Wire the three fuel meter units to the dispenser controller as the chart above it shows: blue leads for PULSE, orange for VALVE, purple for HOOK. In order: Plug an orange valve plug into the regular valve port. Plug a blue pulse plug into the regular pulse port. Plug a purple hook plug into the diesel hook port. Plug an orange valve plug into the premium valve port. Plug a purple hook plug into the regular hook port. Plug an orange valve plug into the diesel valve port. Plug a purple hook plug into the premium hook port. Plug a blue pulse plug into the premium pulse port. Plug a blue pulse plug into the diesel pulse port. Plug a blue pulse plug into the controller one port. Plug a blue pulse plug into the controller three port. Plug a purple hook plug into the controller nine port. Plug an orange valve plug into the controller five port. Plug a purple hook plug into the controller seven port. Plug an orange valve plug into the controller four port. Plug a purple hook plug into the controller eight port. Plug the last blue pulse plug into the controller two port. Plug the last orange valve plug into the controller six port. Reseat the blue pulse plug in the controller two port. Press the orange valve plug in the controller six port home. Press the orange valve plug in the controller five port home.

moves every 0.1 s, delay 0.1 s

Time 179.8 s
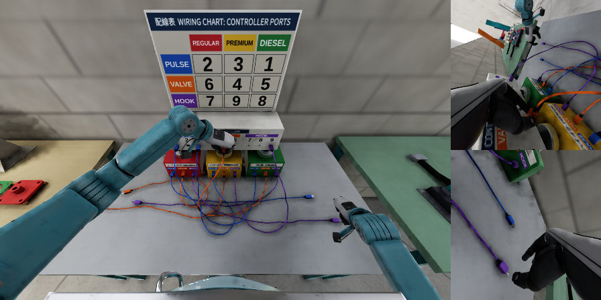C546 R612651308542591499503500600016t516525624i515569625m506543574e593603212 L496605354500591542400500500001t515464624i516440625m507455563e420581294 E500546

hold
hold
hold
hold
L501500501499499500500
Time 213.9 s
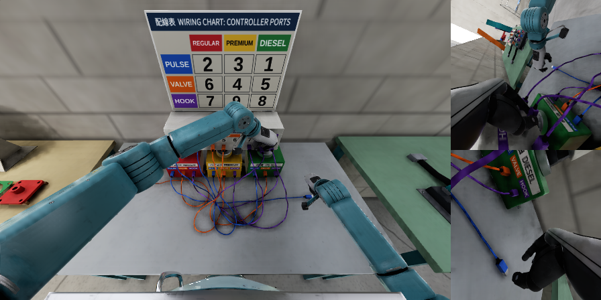C546 R594650334543590503494500600016t515525624i515569625m507543574e595605239 L533605356501592538400501501001t519465624i516441625m507455562e449566303 E500546

Lt498476490
hold
hold
hold
hold
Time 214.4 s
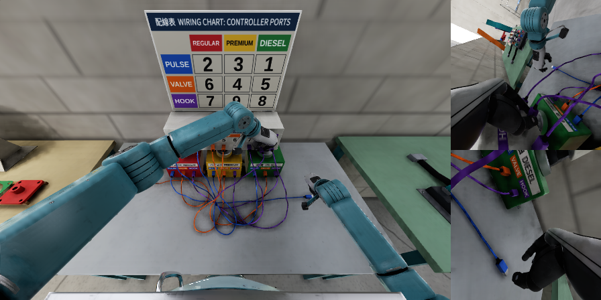C546 R594650334543590503494500600016t515525624i515569625m507543574e595605239 L533605356501592538400501501001t518465624i516441625m507455562e449566303 E500546

L499501500501504500500t497477491e496497502
L498501498502509500500t497479491i504521491e493494503
L498500496503511500500t498480492i504520492
L499499496503510500500t500481493i504519493
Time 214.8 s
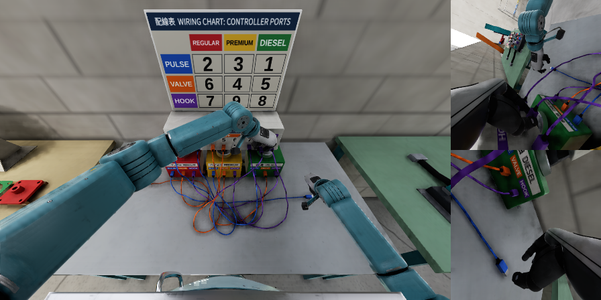C546 R594650334543590503494500600016t515525624i515569625m507543574e595605239 L533605355504592540400500509002t515465624i516441625m507455562e446565304 E500546

L500500497502507500500t501482494i503518493
Lt504483494
Lt506483494
Li500517493
